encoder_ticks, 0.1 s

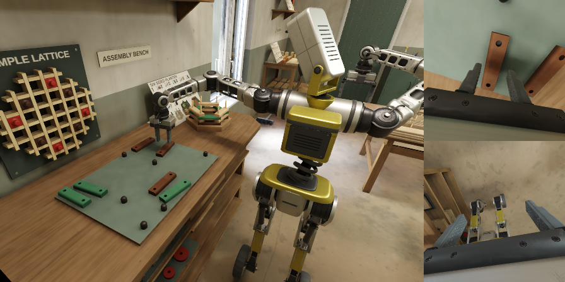R joints 129 39 -99 104 -57 98 -115, 378 -142 295, 0 0 -100, 0 -100 0, 110. L joints 114 73 78 85 82 79 32, -146 638 76, 0 0 -100, -18 98 0, 48. Torso joints 401. Base. Camera -911 -13 632, 78 39 -49, 46 -88 3
3512,2487,917,3232,1397,3158,741,110,3349,2882,2936,3012,2984,2950,2414,48,401,0,0,2048

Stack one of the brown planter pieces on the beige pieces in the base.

3512,2486,917,3232,1397,3158,742,110,3352,2884,2955,3012,2981,2927,2415,48,401,0,0,2048
